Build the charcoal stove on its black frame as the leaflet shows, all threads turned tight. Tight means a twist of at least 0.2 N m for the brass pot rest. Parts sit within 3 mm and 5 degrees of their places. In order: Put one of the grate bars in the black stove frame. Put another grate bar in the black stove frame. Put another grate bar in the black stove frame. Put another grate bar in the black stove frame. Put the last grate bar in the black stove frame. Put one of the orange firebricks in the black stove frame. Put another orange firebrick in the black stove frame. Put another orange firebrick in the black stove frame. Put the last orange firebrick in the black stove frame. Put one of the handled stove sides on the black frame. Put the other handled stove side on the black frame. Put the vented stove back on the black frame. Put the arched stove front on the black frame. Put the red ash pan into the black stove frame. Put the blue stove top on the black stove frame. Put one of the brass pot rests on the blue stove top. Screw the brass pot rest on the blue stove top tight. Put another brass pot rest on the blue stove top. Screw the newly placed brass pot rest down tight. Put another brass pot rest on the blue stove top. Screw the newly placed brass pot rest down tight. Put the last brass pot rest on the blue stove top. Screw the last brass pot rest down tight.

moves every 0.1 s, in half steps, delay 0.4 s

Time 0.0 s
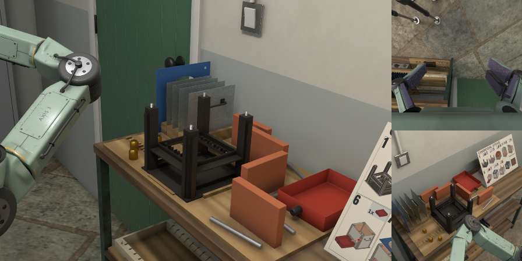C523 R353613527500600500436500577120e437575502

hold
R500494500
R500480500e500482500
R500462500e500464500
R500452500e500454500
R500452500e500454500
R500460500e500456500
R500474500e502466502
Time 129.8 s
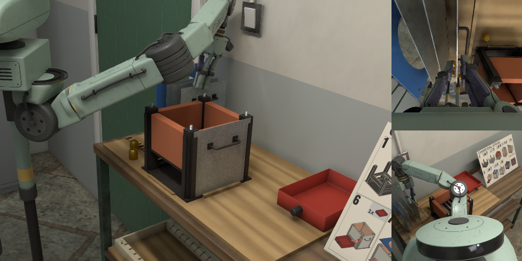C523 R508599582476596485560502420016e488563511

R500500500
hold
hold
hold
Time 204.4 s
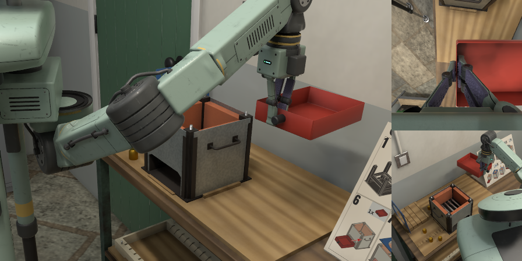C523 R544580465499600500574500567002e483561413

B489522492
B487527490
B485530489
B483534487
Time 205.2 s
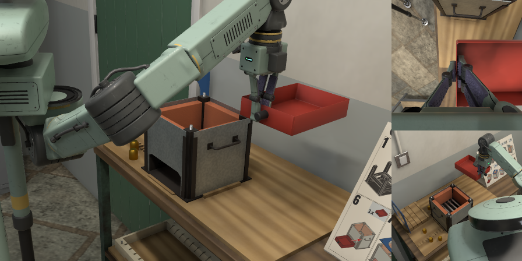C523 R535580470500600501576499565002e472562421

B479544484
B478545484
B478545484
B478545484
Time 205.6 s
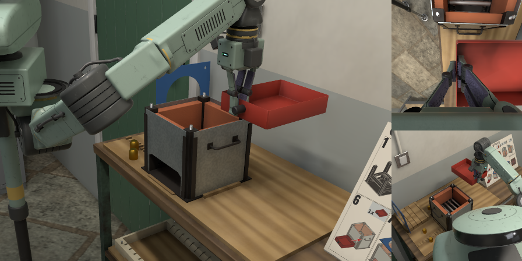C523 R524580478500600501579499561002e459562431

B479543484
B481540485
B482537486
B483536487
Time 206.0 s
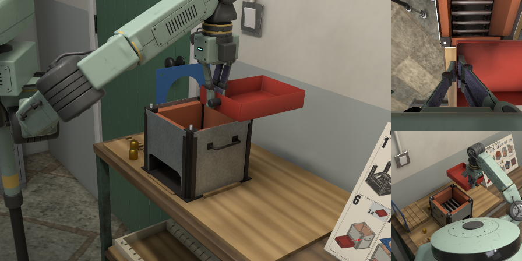C523 R512580488501600501582499558002e445561444

B484533488
B486527490
B488523492
B491518493
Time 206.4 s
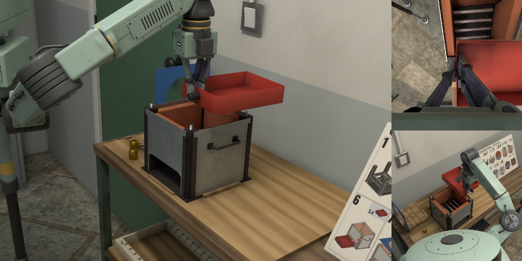C523 R501580497501600501584499554002e433561456

B494514495
B496509497
hold
hold
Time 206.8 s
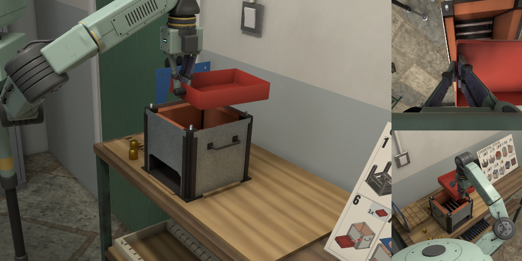C523 R494580504501600501586499551002e424561466

hold
hold
hold
R479502489502500496500
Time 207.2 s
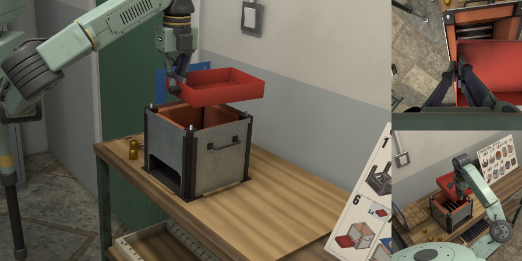C523 R492580507501600501586499551002e421561469

R456510475503500492500
R433516462505500490500e423526453
R419520457505500490500e393514457
R413522454505500492500e383516462
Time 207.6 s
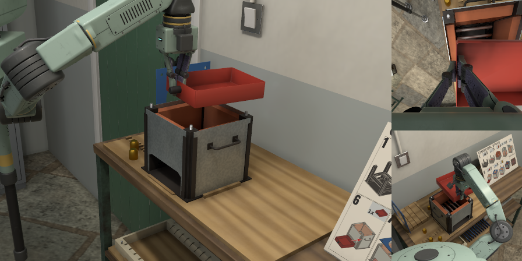C523 R492580507501600501586499551002e421561469

R411520454505500492500e382516474
R411522452505500492500e377518482
R413520452506500494500e375516492
R413520452506498494500e378520500
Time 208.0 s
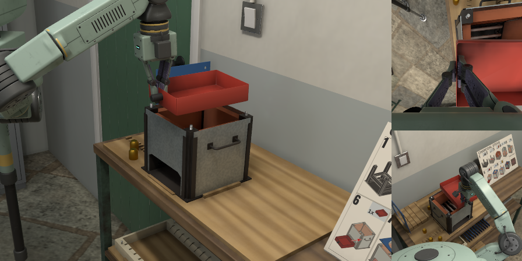C523 R479584500506600503586493551002e405565460

R413522452505498492500e374524510
R413526452e377520522
R415532456e390520527
R426544467496502504500e421524521
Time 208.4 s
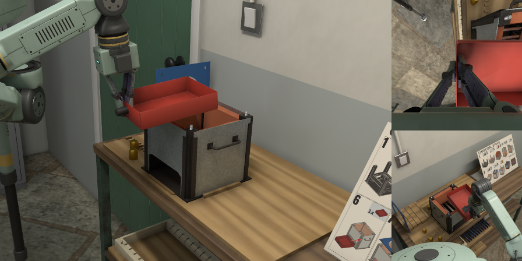C523 R461589490511599506585487551002e380569456

R443556480495502510500e460538505
R468564494493500515500e486520501
R486566503493500515500e498500502
R499552508493500509500e504494502
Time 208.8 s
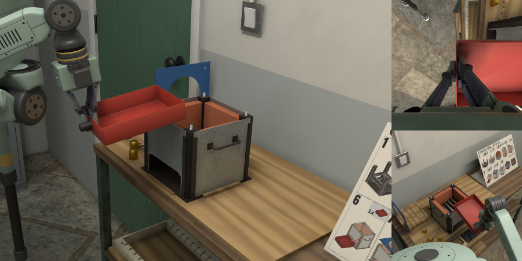C523 R443595480514599508584483551002e354574459

R505534508
R504514504500500498500
hold
R500498500
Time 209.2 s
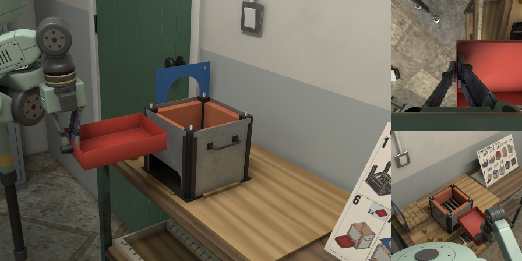C523 R434608478504600503586495551002e349578460

hold
hold
hold
hold
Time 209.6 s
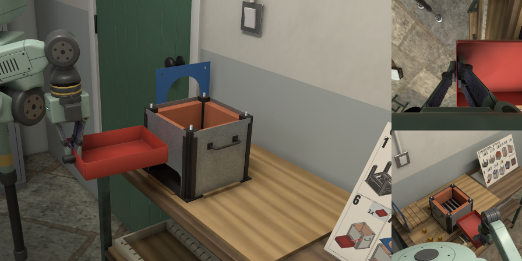C523 R435613479502600501586498551002e349578460

R502518500502500498500
R502542502
R504568502
R504580502500500498500
R506576502e500532494
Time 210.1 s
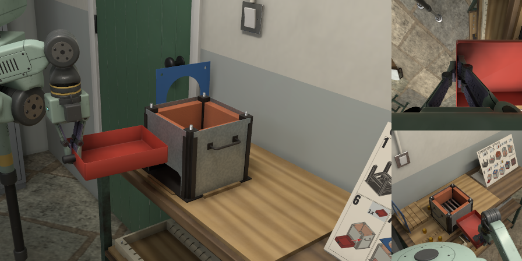C523 R435613479502600501586498551002e349578460

R508564505
R515542513
R521524517
R519512513
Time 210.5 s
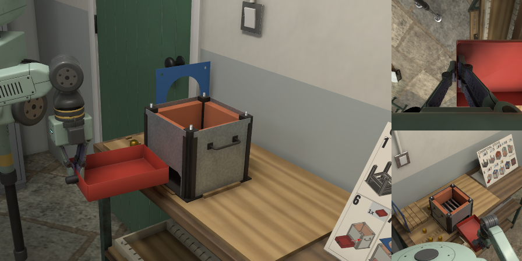C523 R436628479501600501586499551002e349585458

R511510507
R511506507
R515500513
R509496517
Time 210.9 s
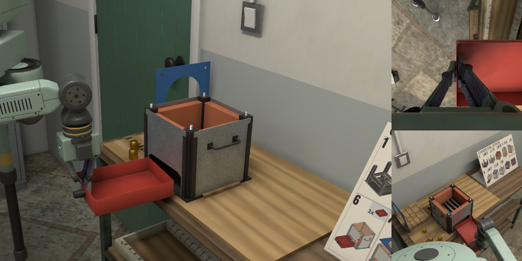C523 R439637482501600501586498551002e352588456

R503496516502496498500
R518496503502488498500
R535498488500482498500
R531498488500484498500
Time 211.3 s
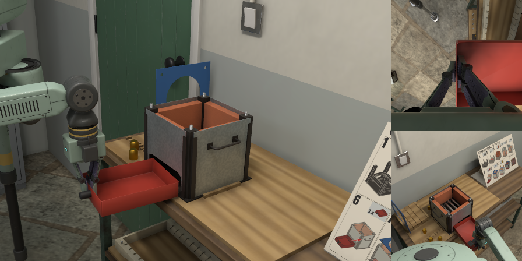C523 R442638484501600501586498551002e355588455

hold
hold
hold
R517498511
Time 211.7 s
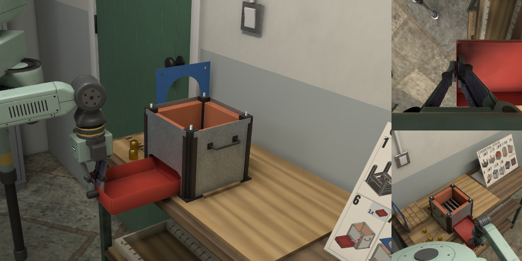C523 R446638483501600501581498559002e360588453

R536498526
R553498537
R561498544
R563498546
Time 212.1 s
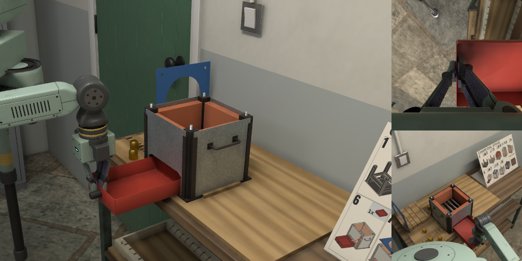C523 R447638483501600501580498560002e361588453

R561498544
R555498540
R546498535
R534498526
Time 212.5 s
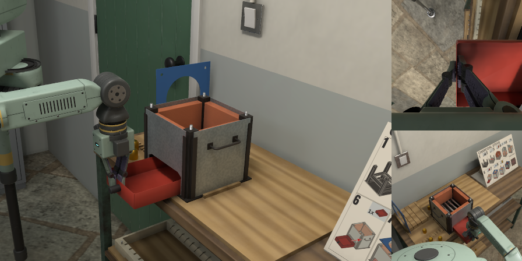C523 R458638491501600501580499559002e375586451

R523498516
R511498507
hold
R500498500
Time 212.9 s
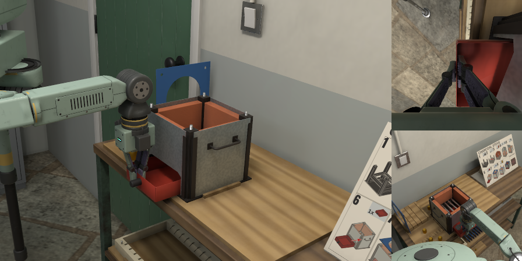C523 R469638499501600501580499560002e391583451

hold
R500500500500500500522
hold
hold
hold
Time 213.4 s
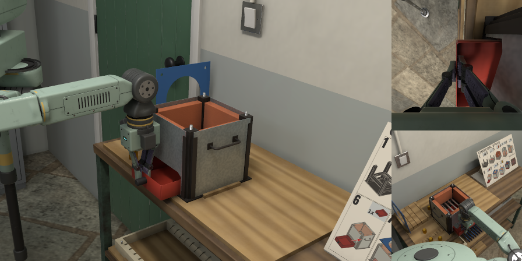C523 R471638501501600501580498560002e395583452

hold
hold
hold
hold
